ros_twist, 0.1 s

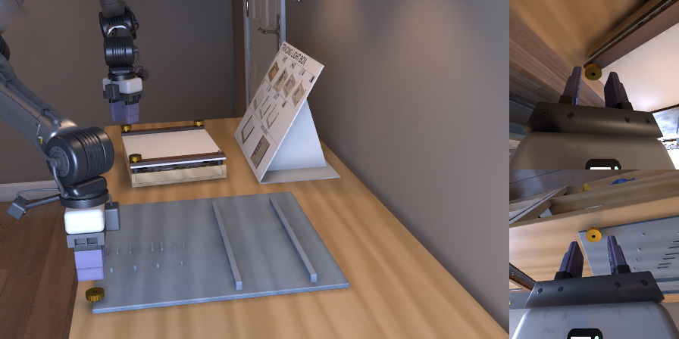R 61 -709 67, -1 0 -100, -1 100 0, 41. L 100 106 100, 0 0 -100, 73 -69 0, 39. Base. Camera 167 -1682 521, 14 94 -31, 99 -16 -3

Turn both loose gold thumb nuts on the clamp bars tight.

right_twist: {linear: {x: -0.003, y: -0.003, z: -0.079}, angular: {x: 0.00, y: 0.00, z: 0.00}}
right_gripper: {position: 0.041}
left_twist: {linear: {x: 0.000, y: 0.000, z: 0.000}, angular: {x: 0.00, y: 0.00, z: 0.00}}
left_gripper: {position: 0.039}
cmd_vel: {linear: {x: 0.000, y: 0.000}, angular: {z: 0.00}}
